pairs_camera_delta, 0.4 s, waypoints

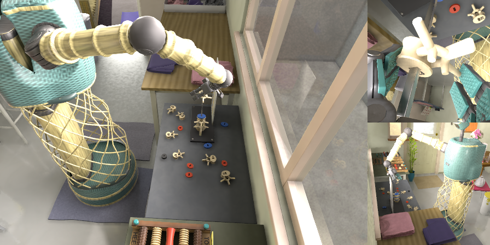R 88 -167 1324, -43 18 88, -75 47 -46, 81. Base. Camera 1171, 0 -69 -72

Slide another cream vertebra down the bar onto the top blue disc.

position x=+0 y=+68 z=+71 rotation rx=+0.0 ry=+0.2 rz=-0.1 grip=-7 | base forward=+0 left=+0 turn_left=+0.0
